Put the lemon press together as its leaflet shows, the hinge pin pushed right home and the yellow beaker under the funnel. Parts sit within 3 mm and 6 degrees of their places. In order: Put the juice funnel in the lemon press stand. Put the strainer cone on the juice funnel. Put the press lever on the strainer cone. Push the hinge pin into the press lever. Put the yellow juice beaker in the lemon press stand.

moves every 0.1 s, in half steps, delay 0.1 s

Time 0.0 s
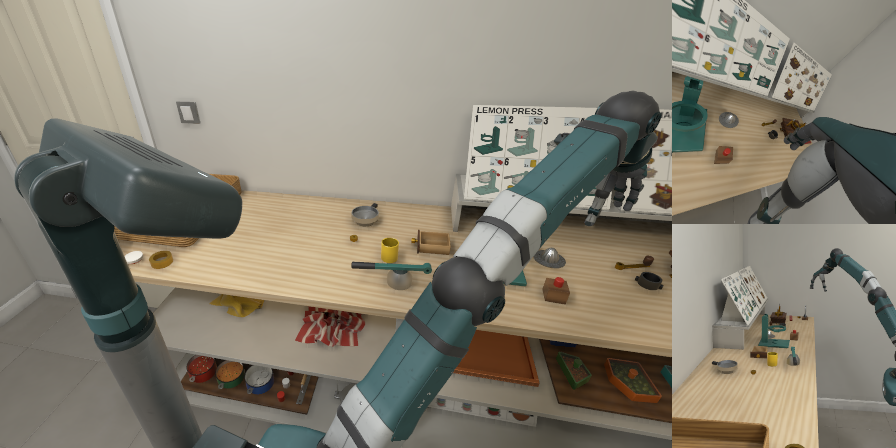C532 R631595410500600500585500553096t515488623i521606624m504606625e545591352

hold
B500500502
B500500508
B500500518
B500500527
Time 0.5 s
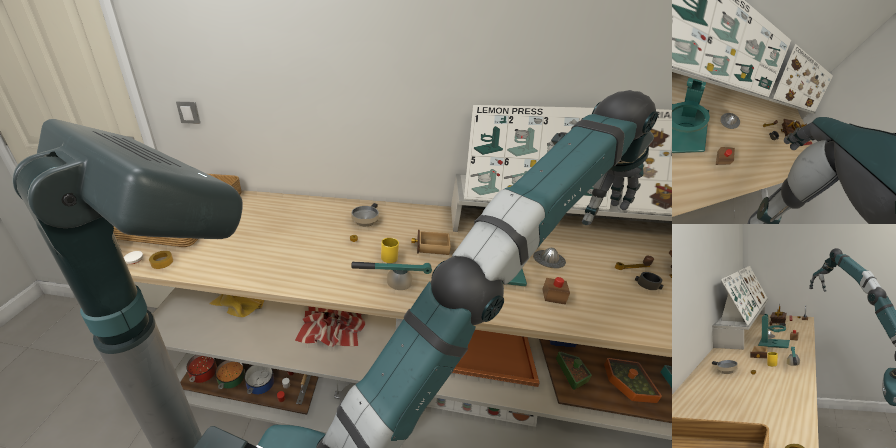C532 R629595412500600500584500554096t515488623i521606624m504606625e545591352

R498500502 B500500535
B500500542
B500500550
R500500502 B500500557
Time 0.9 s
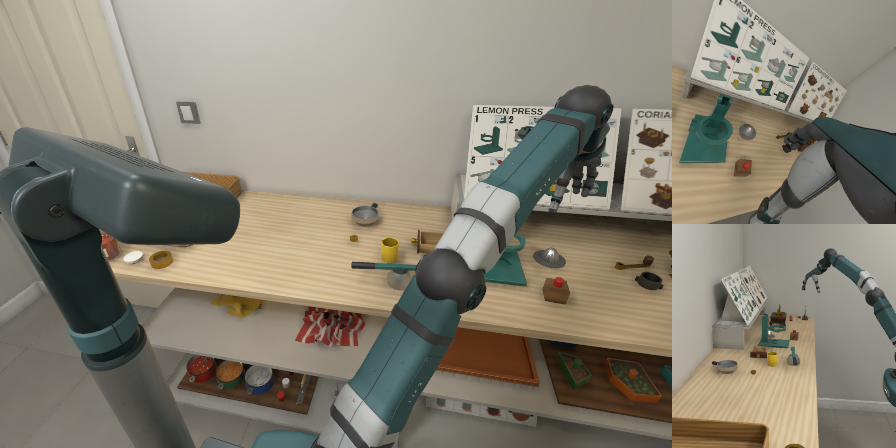C532 R617595426500600500578500563096t515488623i521606624m504606625e540591357

B500500563
B500500568
B500500573
B500500577
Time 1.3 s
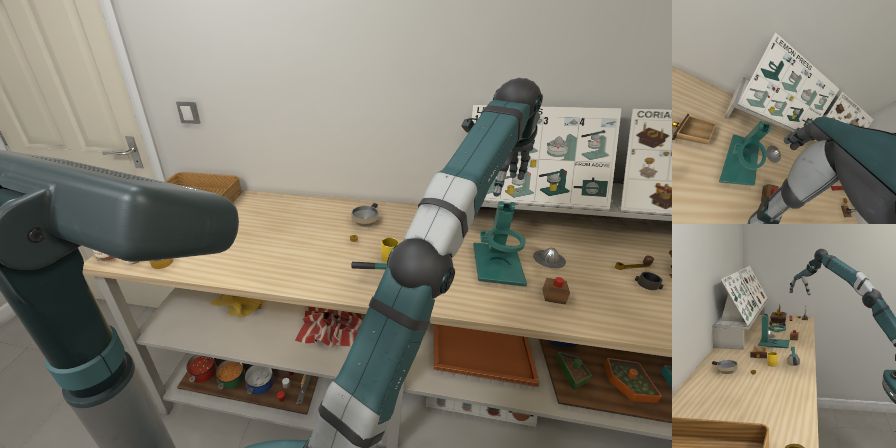C532 R592595448500600500564500577096t515488623i521606624m504606625e531591365

B500500580
R498500500 B500500583
B500500583
B500500583
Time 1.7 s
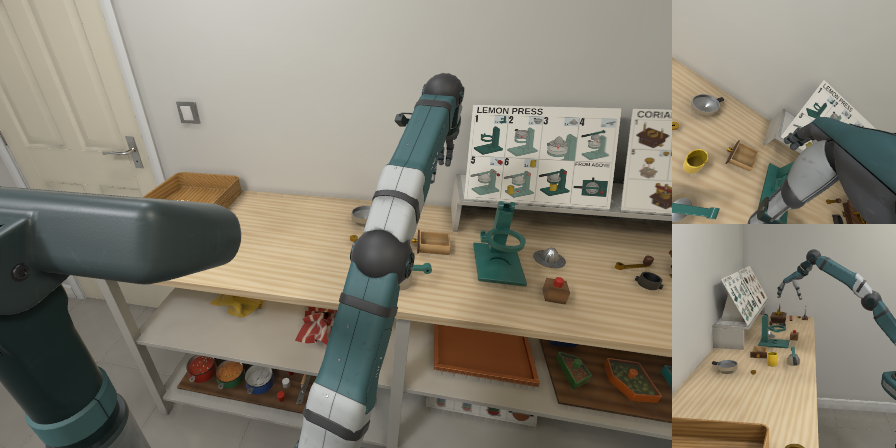C532 R561595466500600500546500589096t515488623i521606624m504606625e517591372

B500500583
B500500581
B500500578
B500500575
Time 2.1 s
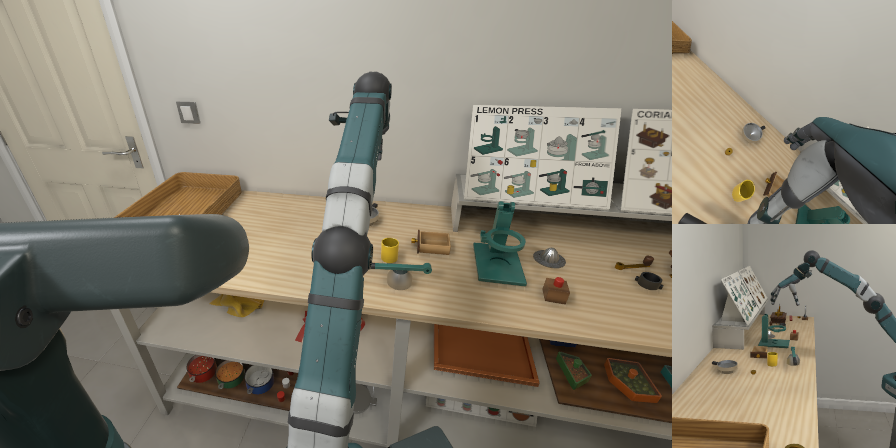C532 R521595477500600500523500597096t515488623i521606624m504606625e501591375

B500500571
B500500566
R500498500 B500500559
B500500553
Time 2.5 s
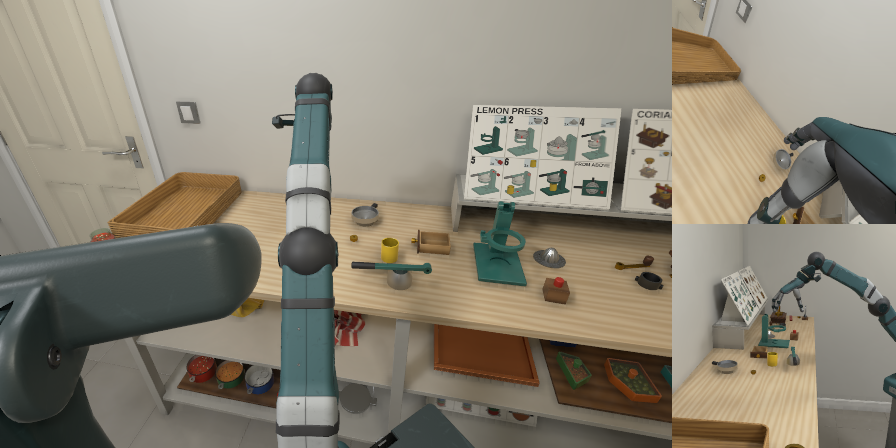C532 R481595479500600500500500600096t515488623i521606624m504606625e487591375

B500500546
R500500500 B500500538
R502500500 B500500529
B500500521
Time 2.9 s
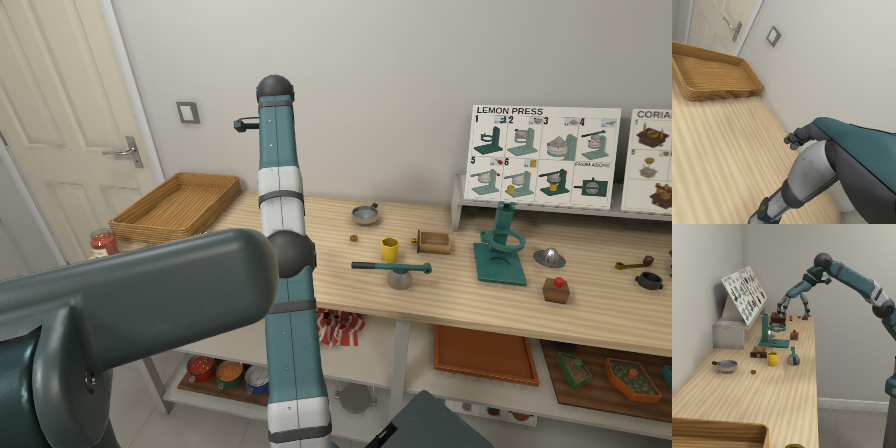C532 R460595476500600500487500599096t515488623i521606624m504606625e478591374

B500500513
R502500500 B501500505
B507500500
B517500499
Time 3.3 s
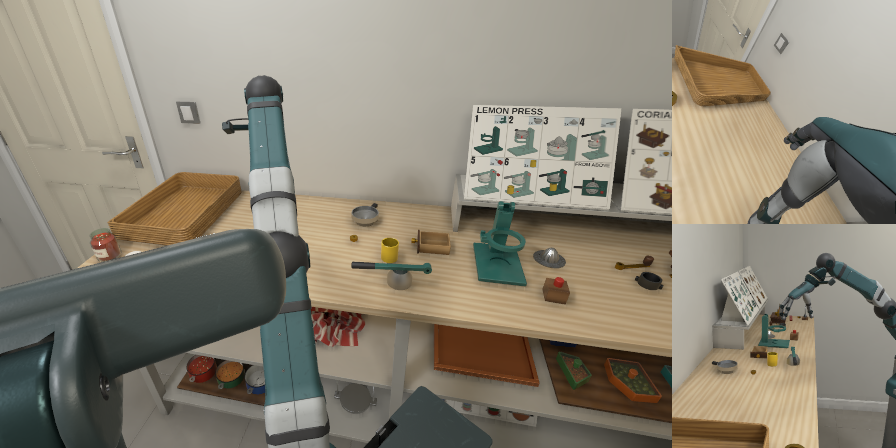C532 R455595475500600500484500599096t515488623i521606624m504606625e475591373

B528500499
B538500500
B547500500
B555500500
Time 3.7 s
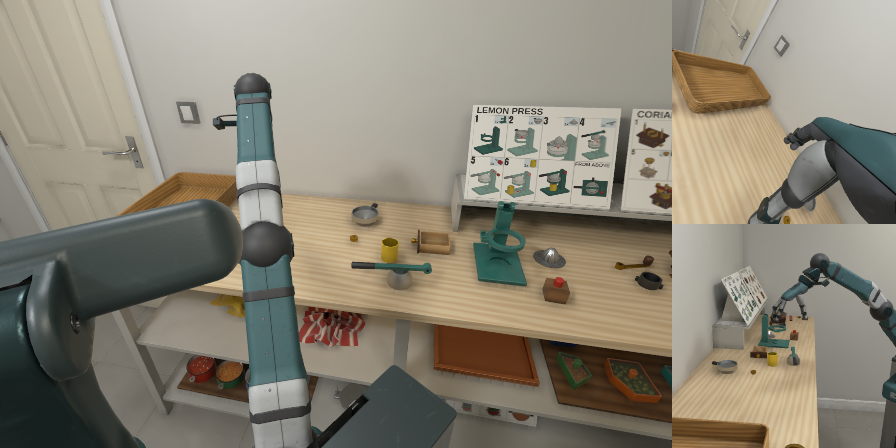C532 R446595484500600500484500599096t515488623i521606624m504606625e468591381

B560500500
B564500500
B567500500
B568500500
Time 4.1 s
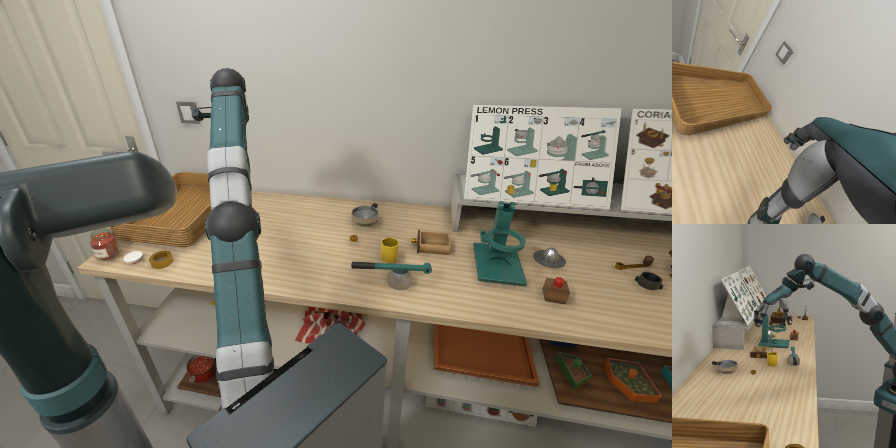C532 R428595503500600500484500599096t515488623i521606624m504606625e450591399

B567500500
B563500500
B559500500
B553500500
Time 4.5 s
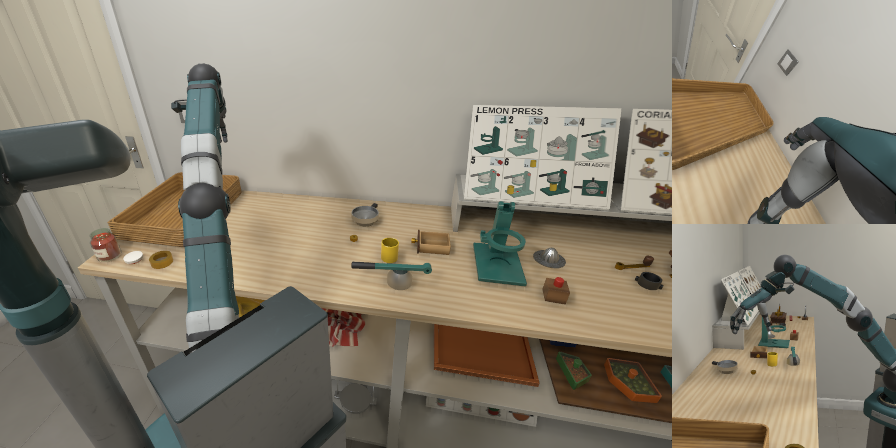C532 R408595524500600500484500599096t515488623i521606624m504606625e431591420

R500500500 B545500500
B536500500
B525500500
B515500500
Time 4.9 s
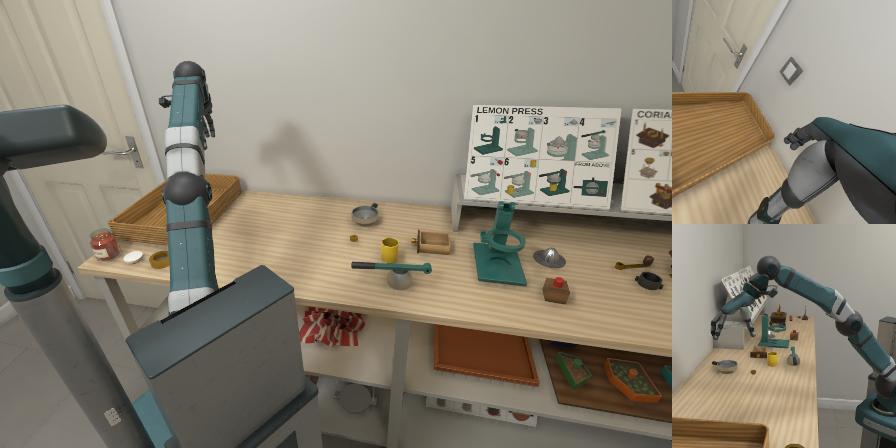C532 R395595537500600500484500599096t515488623i521606624m504606625e417591435

B505500503
B500500514
B499500527
R496500499 B500500531
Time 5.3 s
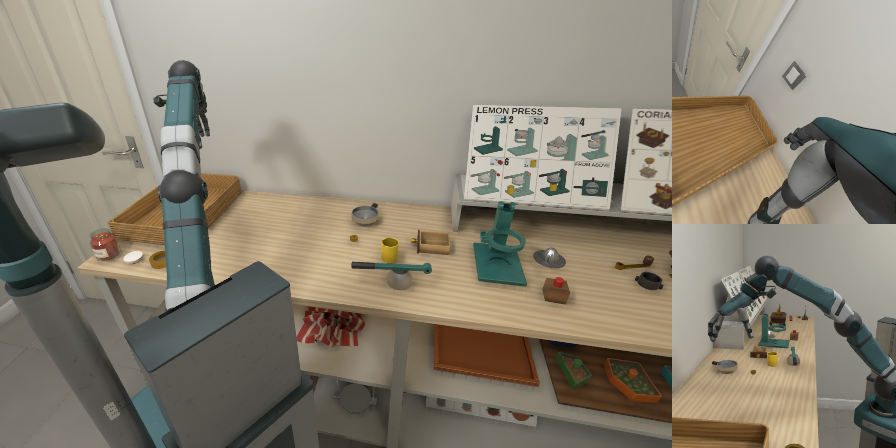C532 R390595538500600500481500598096t515488623i521606624m504606625e413591437

B500500521
R502500500
hold
hold
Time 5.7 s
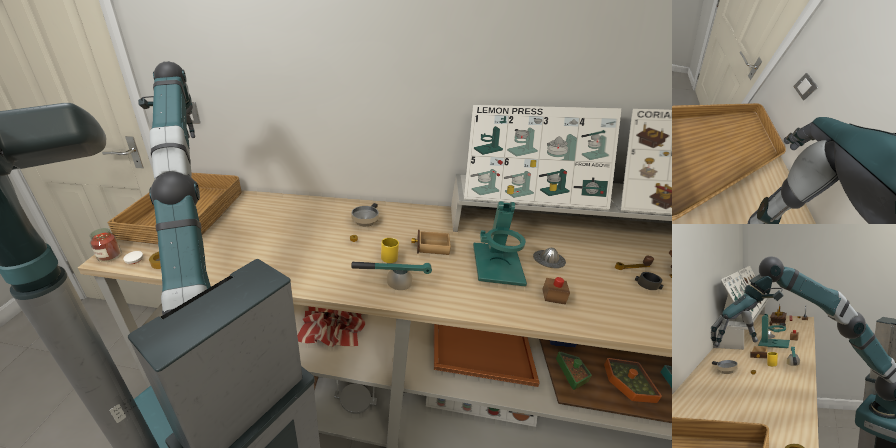C532 R381595535500600500476500597096t515488623i521606624m504606625e409591435

hold
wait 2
Rt500496499i500505498m500502499
Rt498488494i500513493m500509495
Rt501481489i500518489m500513492
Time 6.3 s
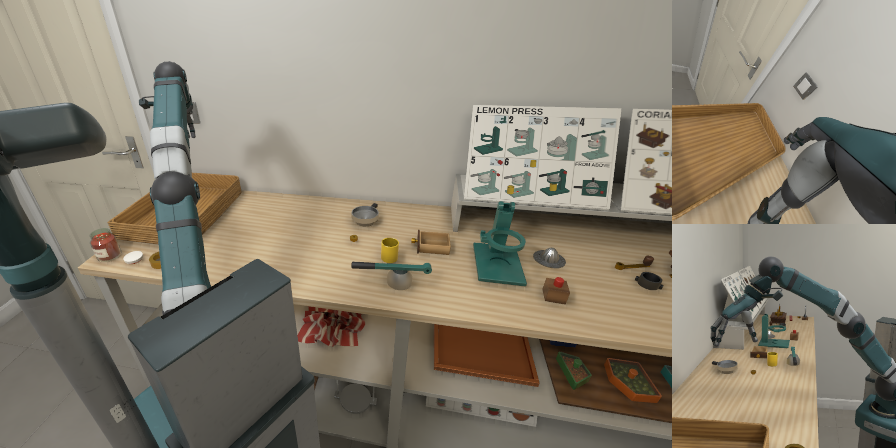C532 R382595535500600500476500597096t515487623i521607624m504607625e410591435

Rt502481486i500518487m500520485
Rt500487489i500515487
Rt500493493i500505494m500511492
Rt497497497i500504495m500505497
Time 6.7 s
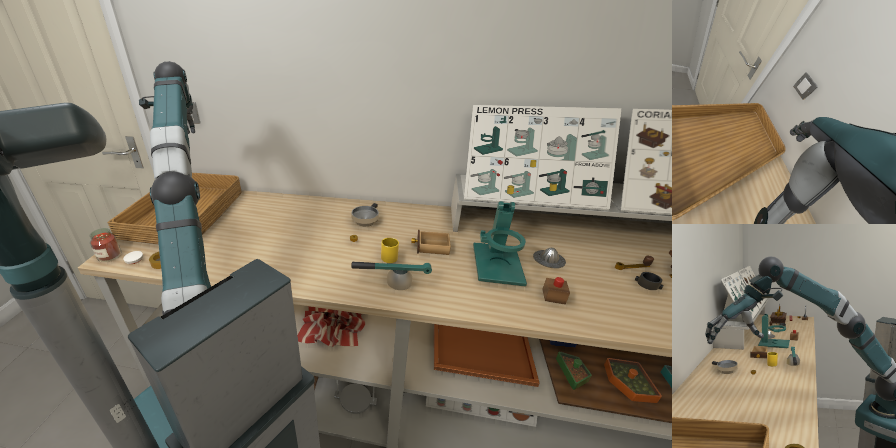C532 R382595535500600500476500597096t516468611i521624615m504623614e410591436

Rt499499498i500502497m500502498
R506502501500502500500t500504504i500491507m500492506
R526512502502508502500t501512509i500488510m500487510
R550522505501516506500i500488510
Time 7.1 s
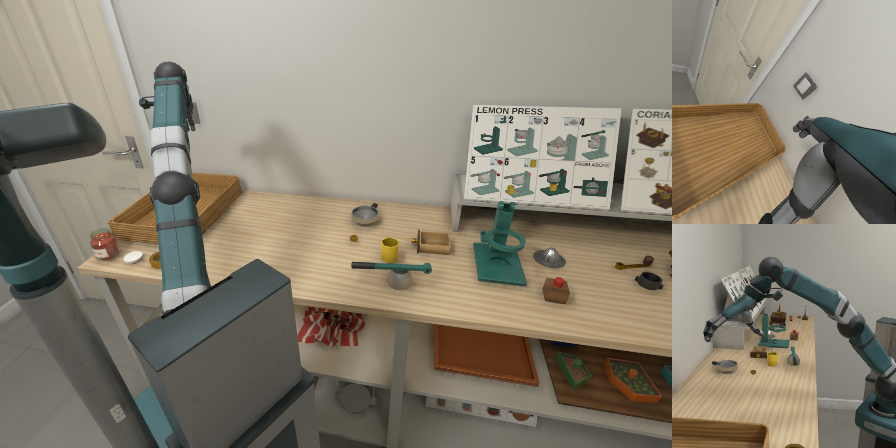C532 R382595535500600500477500597096t514464607i521629608m504630609e410591435

R574530507502524509500t501510507m500495504
R590540510502528509500t501503503i500497501m500500499
R601542509502532511500t501500500i500494502m500497500
R603542507504532511500t500495497i500500499m500498502
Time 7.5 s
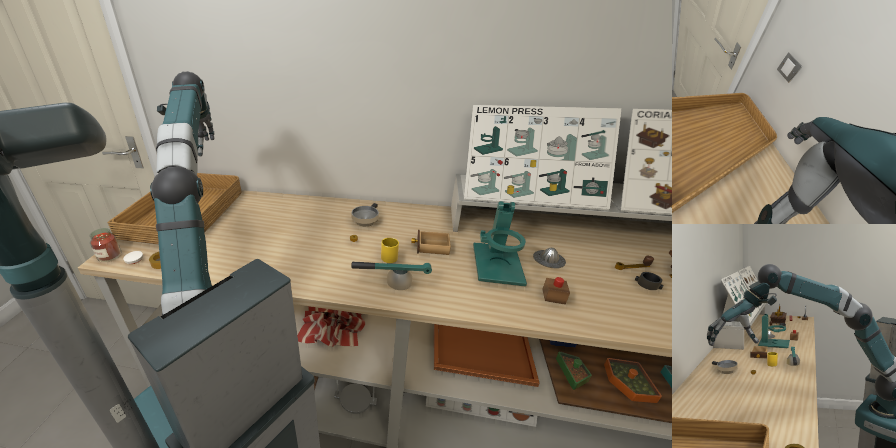C532 R396602537495600501493498600096t515477617i521616619m504619618e416585427

R603542507504532509500t499499499i500501499
R605542505504532509500t499504502i500501500m500501500
R607542506504532509500t500512505i500493503m500497500
R606542504504530509500t500501500i500501500m500499500
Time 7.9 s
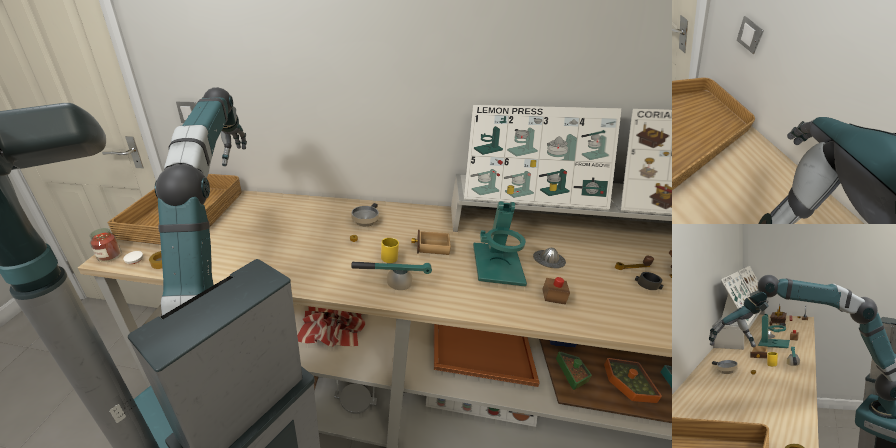C532 R417611539487599506517496598096t515476616i521615618m504617619e422581420

R606540502504530509500t500502501i500499500m500499501
R607540500504530509500t501496499i500505498m500501501
R607542500506530510500
R605542499506530508500t500498499
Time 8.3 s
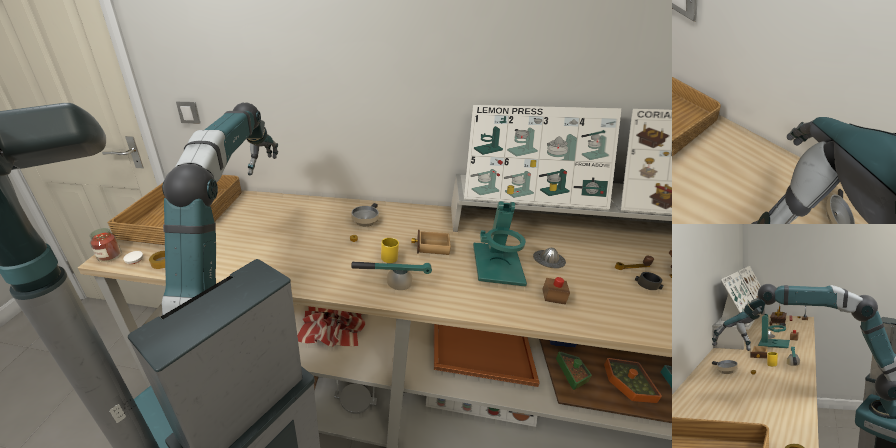C532 R436619540483598511537496593096t515480618i521613619m504616620e427580418

R607542500506530508500
R607542500506530508500
R605542499506530508500
R605542497506528508500
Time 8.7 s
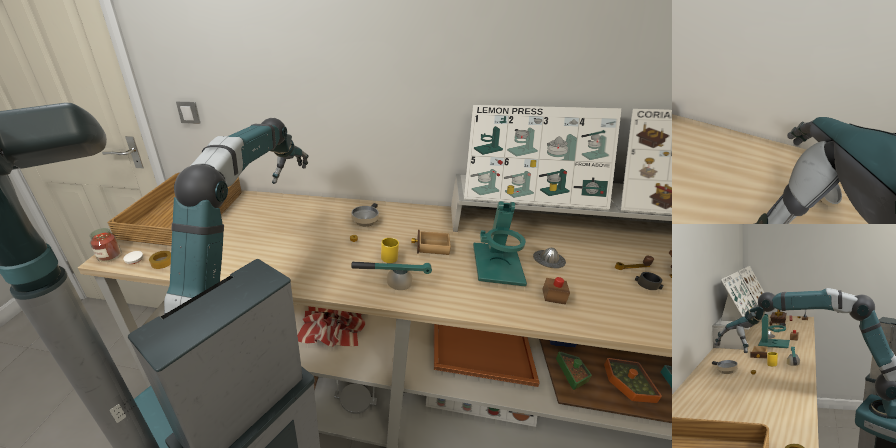C532 R460629541479595521559495580096t515478618i521616618m504616620e432581419

R605544499508528508500
R603546499508528508500
R600548500508528508500
R598550502508526508500
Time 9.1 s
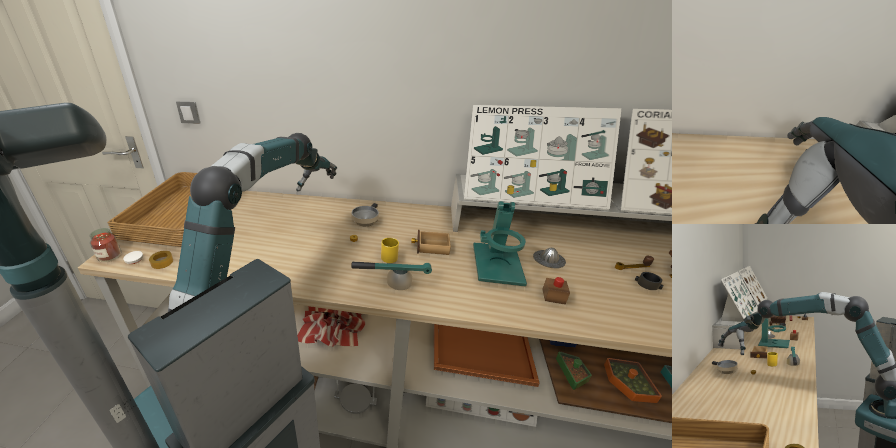C532 R481638541478593531575496566096t515478617i521616618m504616620e438584423

R598552504510526509500
R595556505511526507500
R591560506511524507500
R586564509511522507500
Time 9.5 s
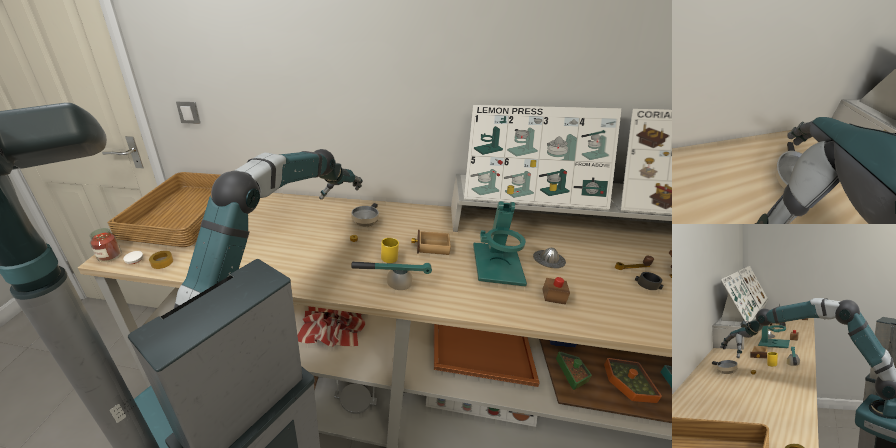C532 R502650543479589541587497550096t515478617i521616618m504616620e447590428

R579566512511522507500
R569560512511520507500
R554546508509514506500
R536530504505510503500
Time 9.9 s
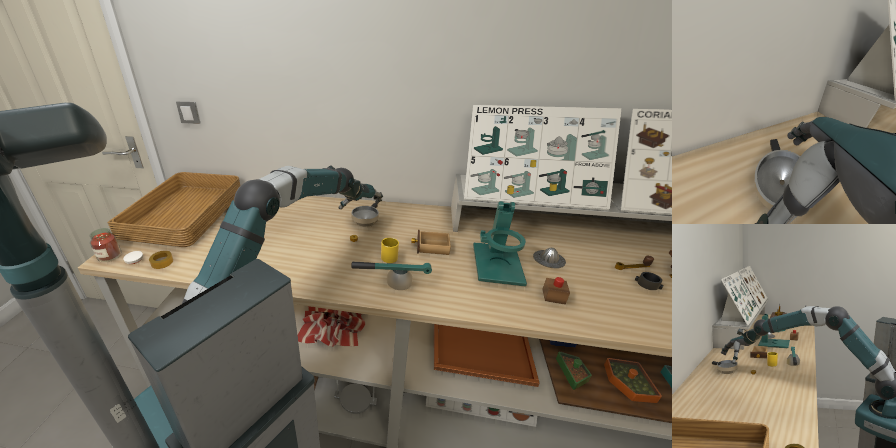C532 R518663546481584551593500536096t515478617i521616618m504616620e455598435

R518514500
hold
hold
hold
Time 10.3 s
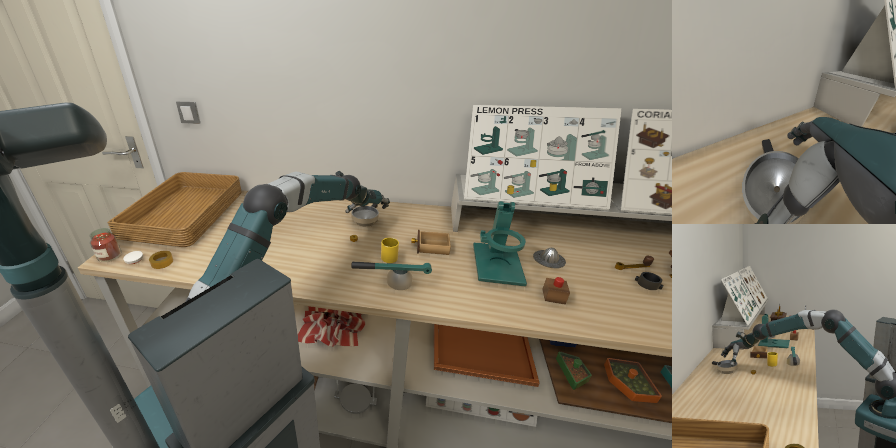C532 R523667547482583553595501532096t515478617i521616618m504616620e458601437

hold
R500514500502500500500
R500530498502502500500
R500532500
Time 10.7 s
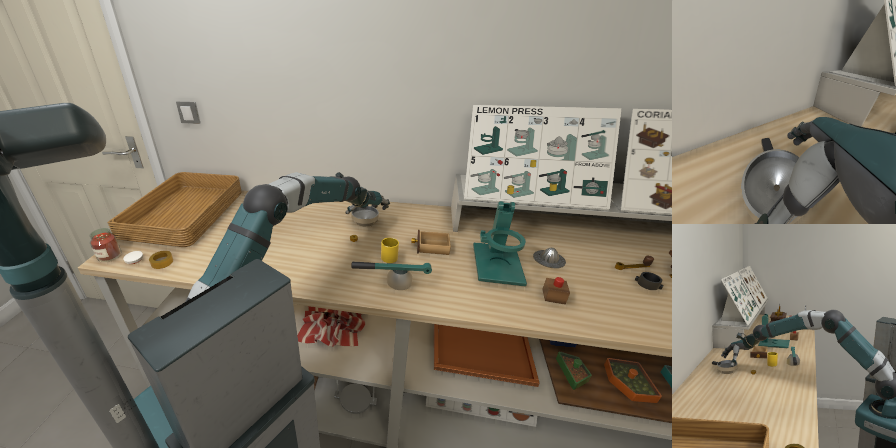C532 R523669546482582554595500531096t515478617i521616618m504616620e458601437

R500526500
R500516500
hold
hold
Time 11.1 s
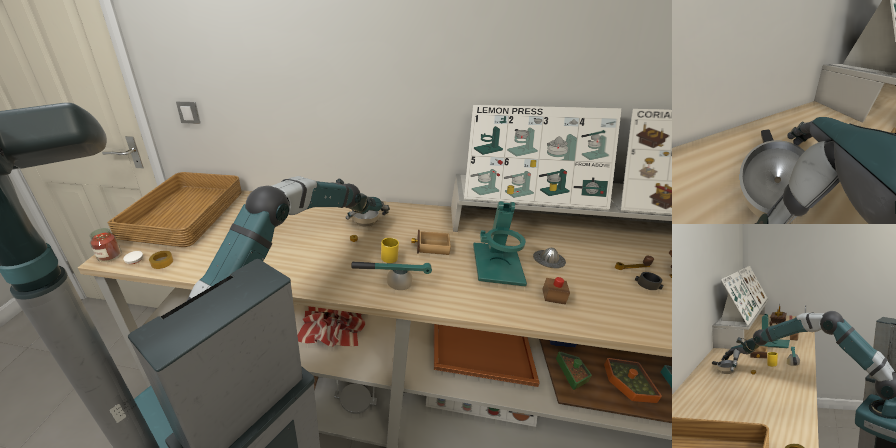C532 R523674546482582554595500531096t515478617i521616618m504616620e459603438

Rt500505503i500495503m500494503
hold
Ri500494503m500494503
Ri500495503m500495503
Rt500504503i500495503m500495503
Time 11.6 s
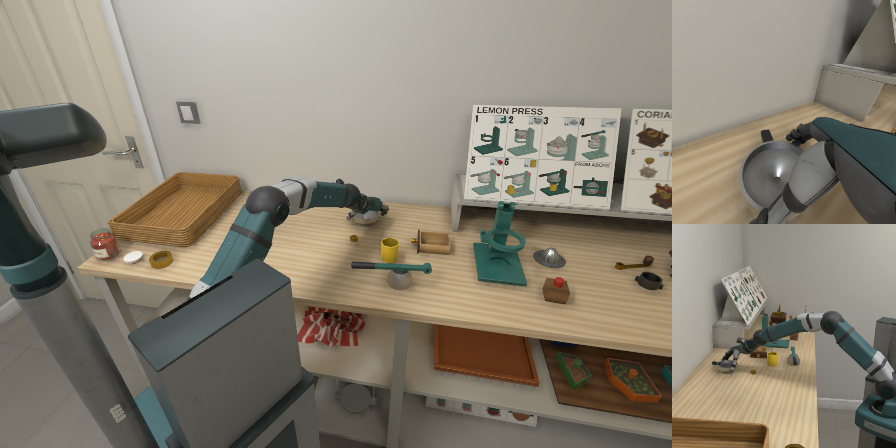C532 R523674546482582554595500531096t515482620i521611621m504611623e459603438

Rt500504502i500495502m500495501
Rt500505502i500494502m500494500
Rt500502501m500495500
Ri500498501m500494500
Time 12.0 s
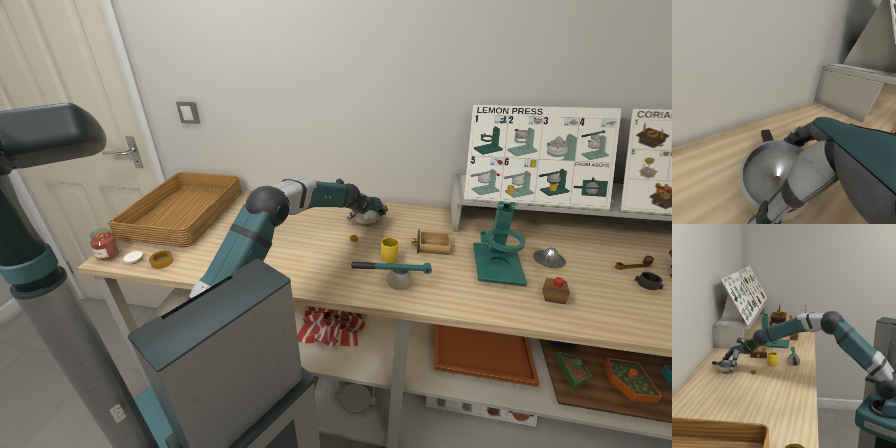C532 R523674546482582554595500531096t515486622i521604624m504604625e459603438

Ri500497501m500494500
Rt500502501m500499500
Rt500508502i500494501
Rt500514504i500492502m500498501
Rt500517504i500491502m500496500
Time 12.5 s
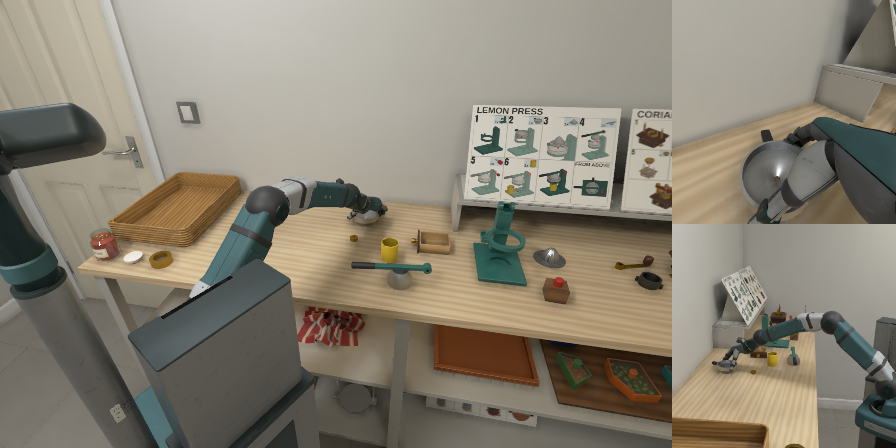C532 R523673546482582554595500531096t515485622i521602625m504601625e459603438

R500502500498498498500
R502500500491492496500i499490502m500494500
R502498502483486492500t499512503
R501498504477480491500i499490502
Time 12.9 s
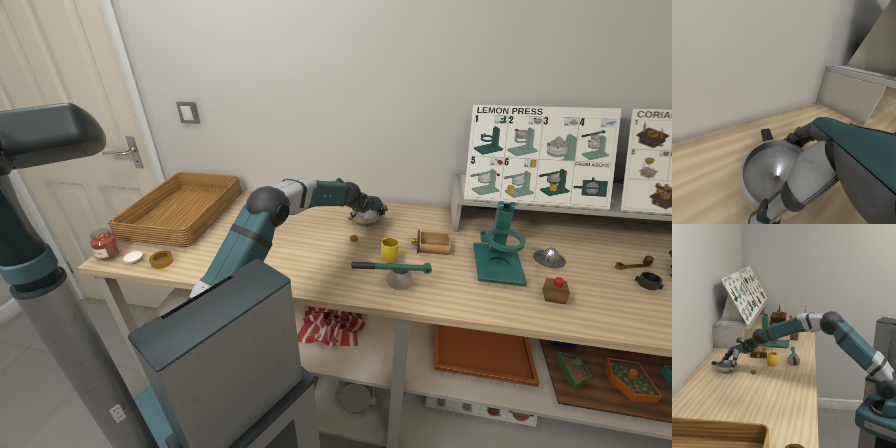C532 R523674546482585550594500535096t515489623i521602625m504600625e459603438

R499498506476476490500
R499498506478476489500
R499500504478474487500
R497500503478474487500
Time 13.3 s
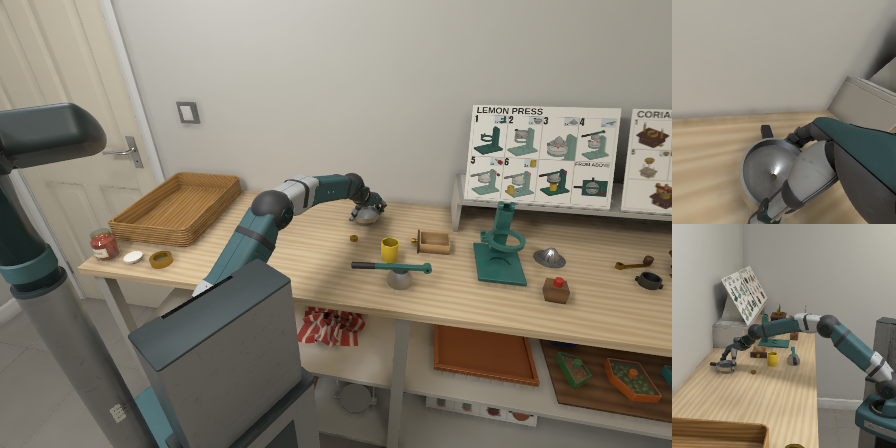C532 R523673547482593532587500550096t515488623i521601625m504600625e460607441

R497500503480474487500
R497500503483472486500
R497500503483472486500
R497500503483472486500
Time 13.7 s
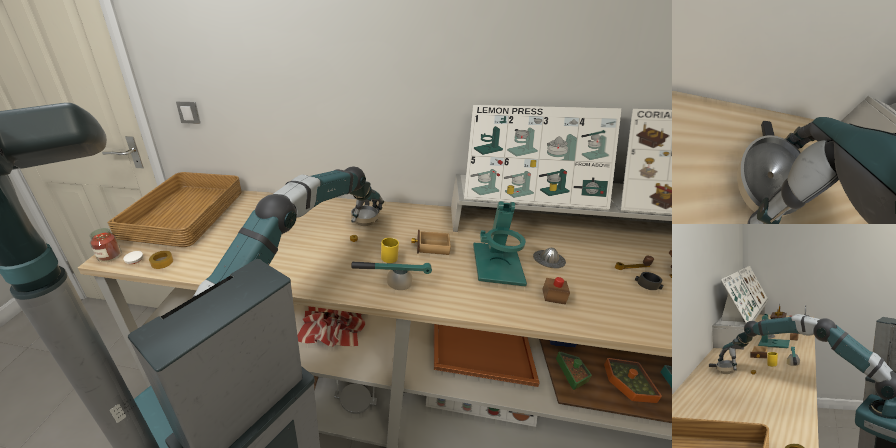C532 R523673547487598515574499567096t515488623i521602625m504599625e461611444

R497502503485472484500
R497502503488472483500
R495502503488472483500
R495502503488470483500
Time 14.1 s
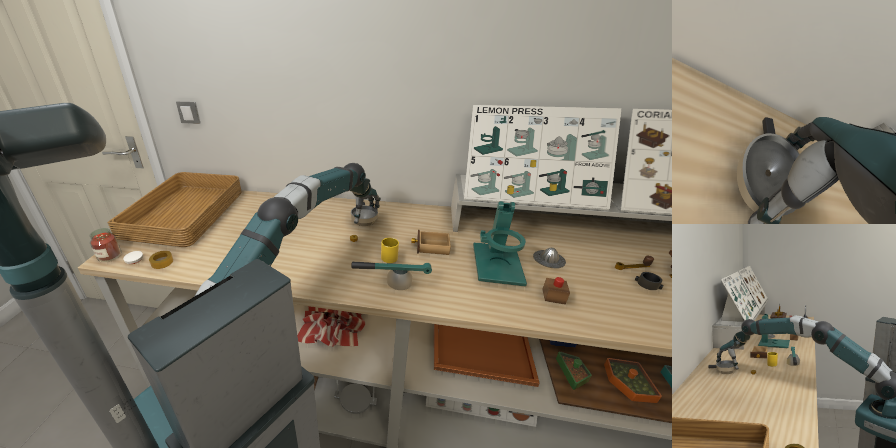C532 R523673547497600503559499581096t515488623i521602625m504599625e462615446

R496504501488470483500
R496504501490472481500m501498501
R496504501492472482500
R496504501492472480500
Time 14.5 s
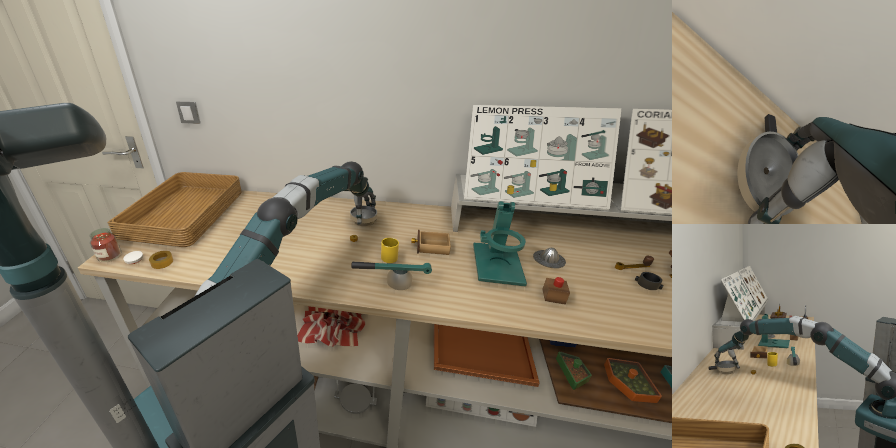C532 R523673547511599496540499592096t515488623i521602625m504599626e461615447

R496504499492472480500
R496506499494476482500
R498506500495482487500
R500506500497490493500
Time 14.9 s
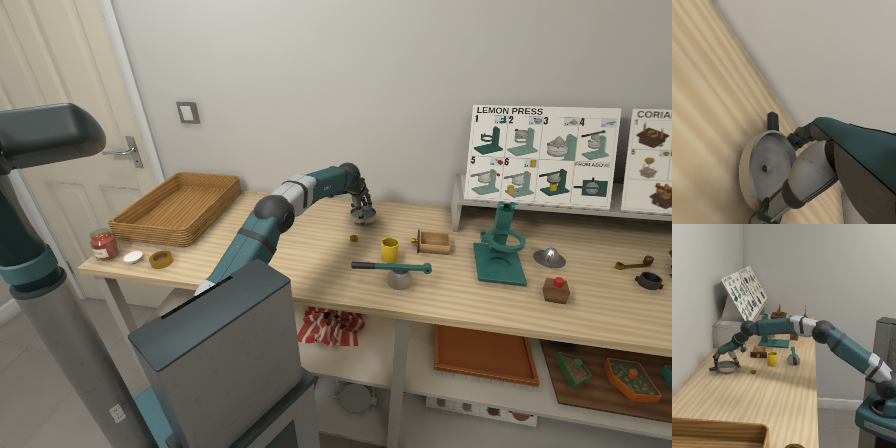C532 R522673547524597495524499597096t515489623i520602625m505599626e460613446

R500506500498496498500
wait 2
Rt501521504i501484503m499494500
Rt501530504i501478503m499491500
Rt501531504i501477503
R500502500500502502500t501531504i500476503m500491500
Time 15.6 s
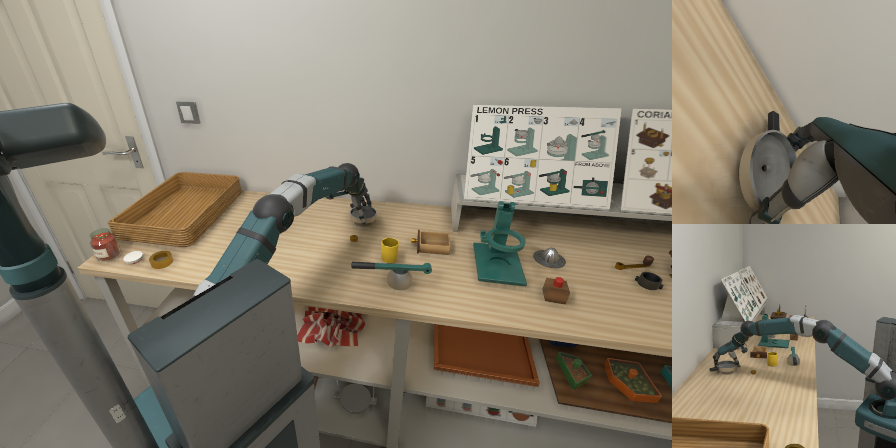C532 R522673547528596495519500598095t514490624i521601625m504598626e460613446

R500488498501506506500
R502472498502512509500
R504464499502514509500
R504468499502512509500
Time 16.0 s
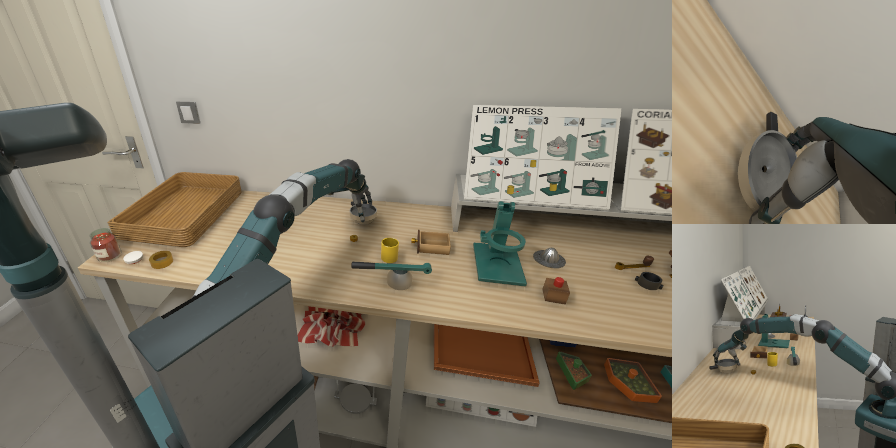C532 R522669547523597494525500597094t514490624i521601625m504597626e460613446

R502482500
R500492500
hold
hold
hold
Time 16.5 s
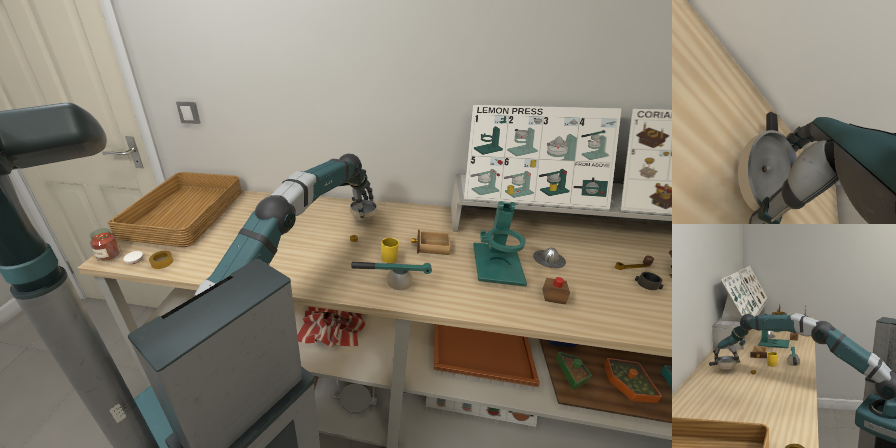C532 R523666547520598494528500596094t514490624i521601625m504597626e460614446

R478494489500498500500
R454492475500496500500
R430486464502494498500t503531504
R415486458502492500500
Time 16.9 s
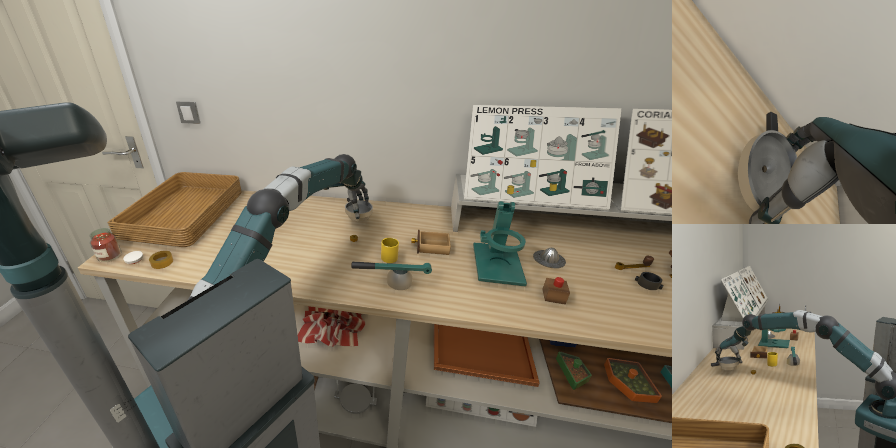C532 R516665543520598495527500596094t514490624i521601625m504597626e457608443

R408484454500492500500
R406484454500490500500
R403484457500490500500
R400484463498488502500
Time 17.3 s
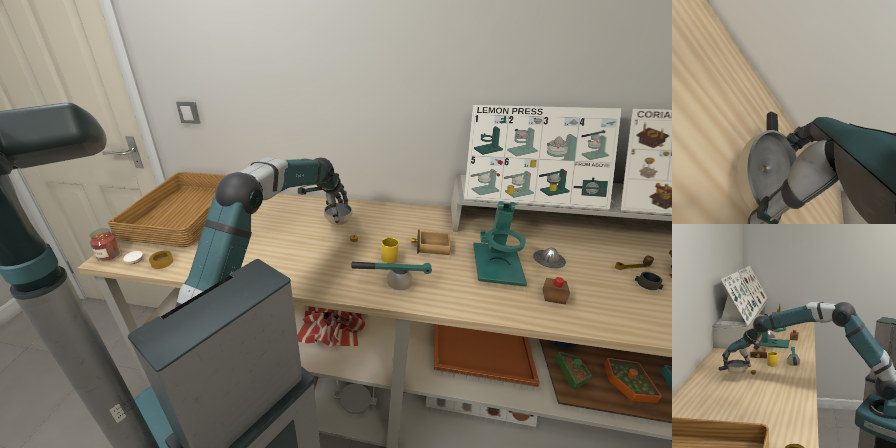C532 R497662533522598498520498598094t516490624i521601625m504597626e446591431

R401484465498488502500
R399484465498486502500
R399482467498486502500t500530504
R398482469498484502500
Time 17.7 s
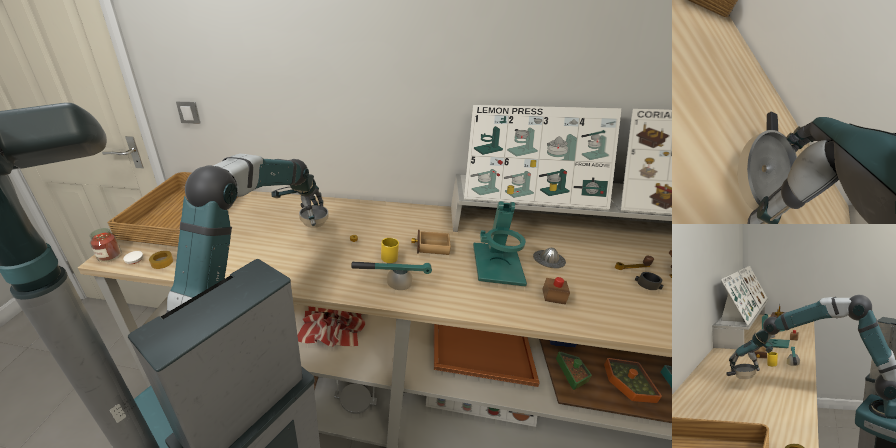C532 R476659525522598499510499599094t516490624i521601625m504597626e436582419

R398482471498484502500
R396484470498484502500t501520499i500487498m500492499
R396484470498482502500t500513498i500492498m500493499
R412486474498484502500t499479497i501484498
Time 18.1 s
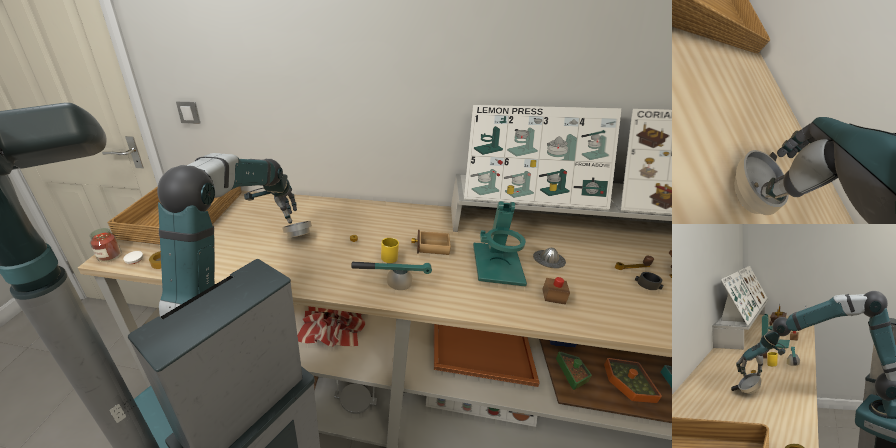C532 R455655518521598501498499600043t516523627i521575627m504586625e428577408

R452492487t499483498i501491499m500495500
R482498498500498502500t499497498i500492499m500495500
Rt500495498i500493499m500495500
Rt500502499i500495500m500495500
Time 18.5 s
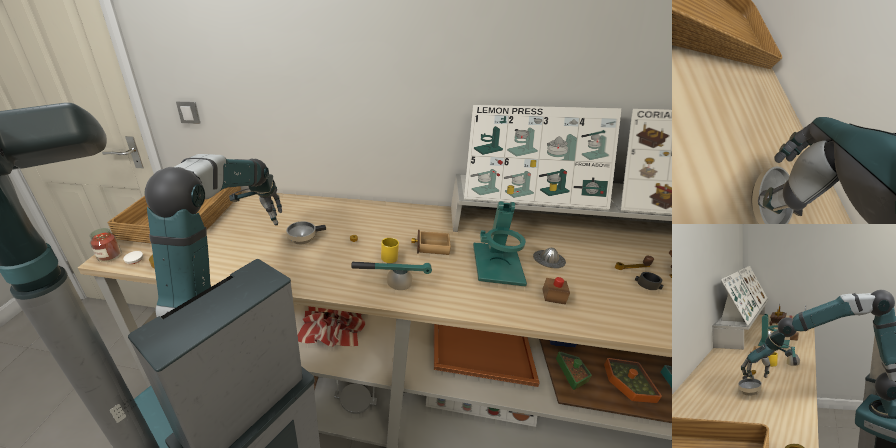C532 R447654515521598502492500600044t515513625i521564625m504580625e425575403

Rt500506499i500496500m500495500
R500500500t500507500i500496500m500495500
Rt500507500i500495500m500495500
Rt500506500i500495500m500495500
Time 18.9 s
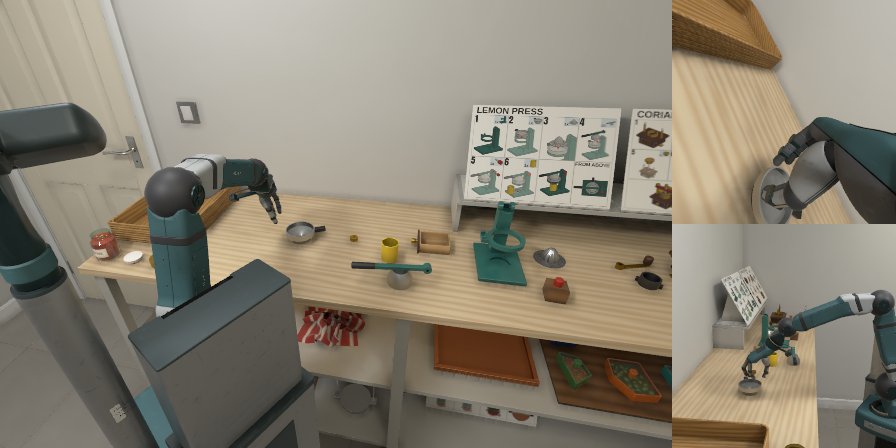C532 R446654515521598502492500600034t515517624i521558625m504574625e425575403

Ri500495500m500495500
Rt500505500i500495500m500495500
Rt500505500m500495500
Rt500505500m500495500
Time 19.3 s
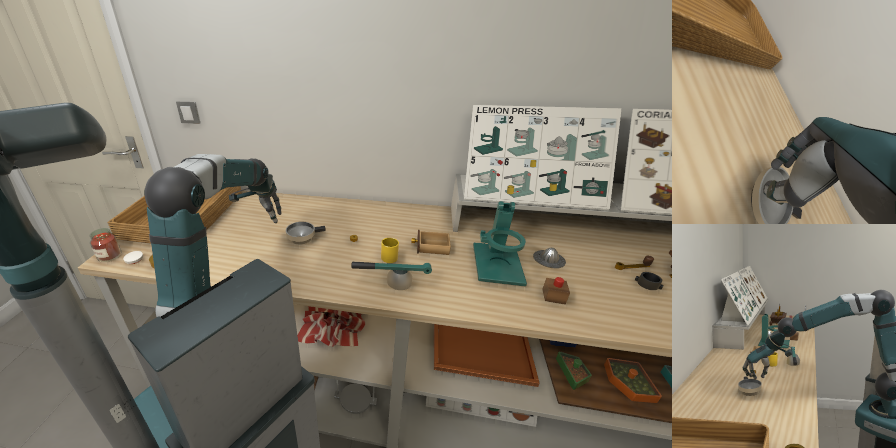C532 R446654515521598502492500600024t515522624i521553626m504568625e425575403

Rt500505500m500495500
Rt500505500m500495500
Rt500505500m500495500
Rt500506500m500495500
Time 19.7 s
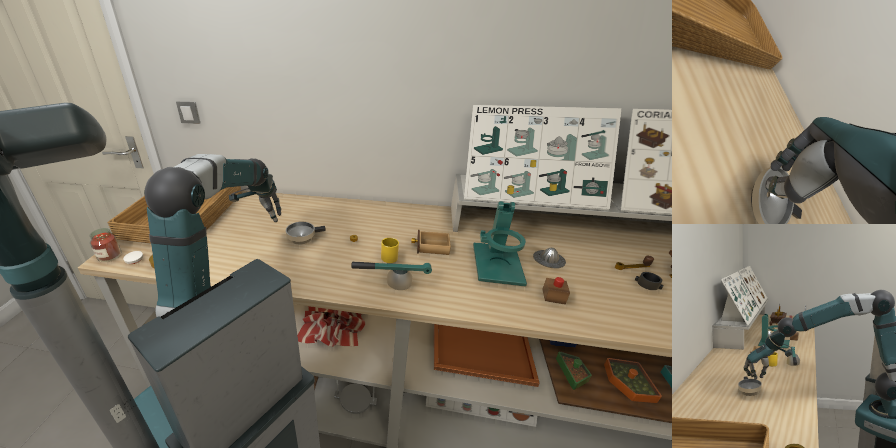C532 R446654515521598502492500600013t515528624i521550625m504562625e425575403

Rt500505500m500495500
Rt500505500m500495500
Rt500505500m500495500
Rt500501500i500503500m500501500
